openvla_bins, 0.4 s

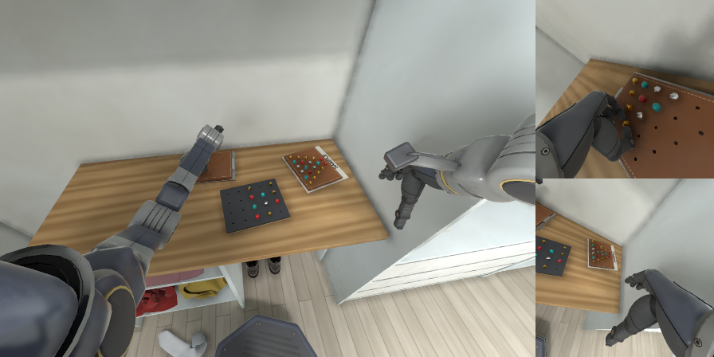R 247 36 398, 0 66 75, 18 -74 65, 96, tips 15 -12 123, 21 106 124, 4 106 125, -13 107 122, -28 104 102. L -288 -29 829, 0 66 75, 95 23 -20, 6, tips 19 -32 106, 19 -60 108, 7 -45 63, -10 -43 56, -22 -42 51. Base. Camera 619, 0 -66 -75

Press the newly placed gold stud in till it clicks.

128 128 128 128 128 128 255 128 128 128 128 128 128 128 128 128 128 128 128 128 128 128 129 121 120 128 128 126 0 127 124 128 128 132 128 128 129 136 128 130 136 128 131 136 128 128 128
